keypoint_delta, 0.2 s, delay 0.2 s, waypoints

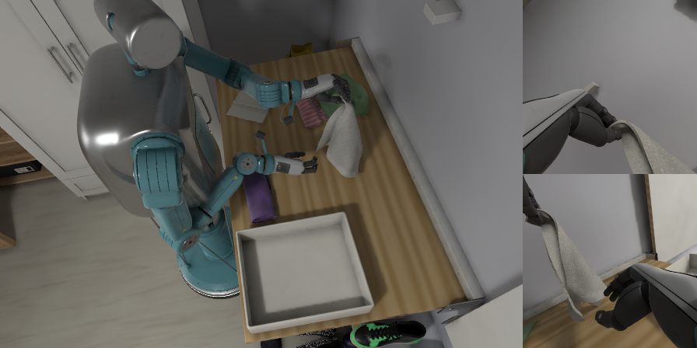R 51 963 674, 56 53 64, 77 -6 -64, 29, tips 15 25 124, 21 69 125, 4 69 125. L 165 773 748, 76 64 5, -63 76 -11, 0, tips 16 -37 125, 23 -51 126, 5 -48 125. Base. Camera 1915, -9 84 54, 99 11 0

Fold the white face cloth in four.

R499499499t500499500i500500500m500501500 L500500500t501472488i496518492m500507496 B499500500
